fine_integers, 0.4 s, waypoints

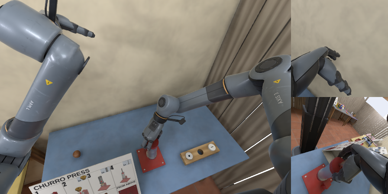R 401 -99 1058, 0 -1 -100, -59 81 -1, 52, tips 17 13 124, 27 81 124, 6 82 124, -13 41 59. L 598 128 1536, 74 -45 -50, -58 -80 -13, 96, tips 17 13 122, 29 -106 123, 6 -107 125, -18 -107 121. Base. Camera 127 -16 1695, 67 -11 -73, -17 -99 0
40119,-9912,105752,-9754,29842,-119,5171,1748,1314,12353,2668,8117,12446,560,8153,12441,-1331,4081,5929,59793,12829,153563,24059,-8801,14476,9600,1684,1274,12192,2906,-10595,12350,560,-10687,12460,-1799,-10703,12098,0,0,0

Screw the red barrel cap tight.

40322,-9585,105734,4819,30980,-150,3680,1926,4292,11737,2573,6562,12243,560,6606,12117,-1330,4181,5708,59967,13129,153479,24058,-8766,14471,9600,1682,1272,12193,2905,-10594,12350,560,-10686,12460,-1800,-10705,12098,2,0,1
